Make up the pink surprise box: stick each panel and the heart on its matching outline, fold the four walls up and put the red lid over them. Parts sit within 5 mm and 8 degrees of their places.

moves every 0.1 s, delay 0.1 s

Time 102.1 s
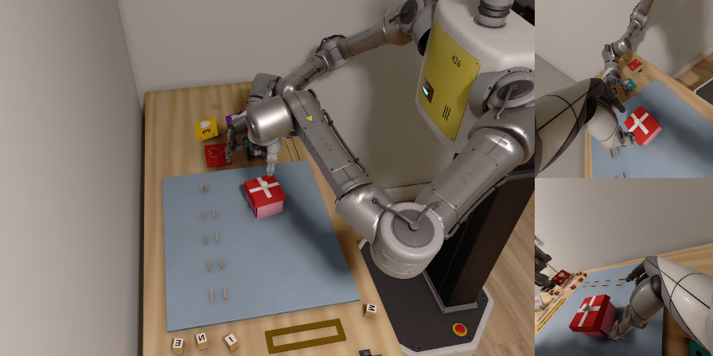C543 R488717499525547416404503473069t509493634i516609635m507547580r489543571e559701614 L502694462501600500514500401028t514480634i516419635m507453580r489457571e559658372

hold
hold
hold
hold
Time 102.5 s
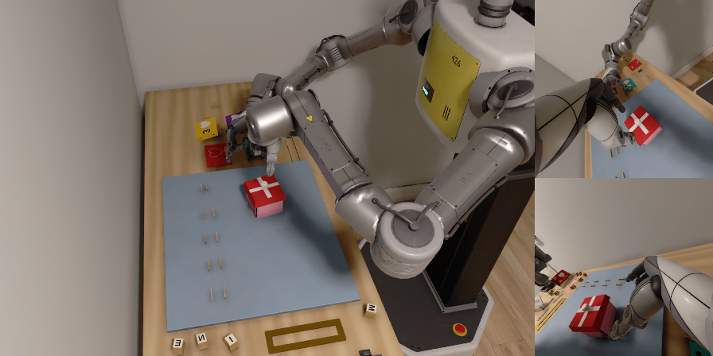C543 R487718499525547416404503473069t509493634i516609635m507547580r489543571e559701614 L502694462501600500514500401028t514480634i516419635m507453580r489457571e559658372

done
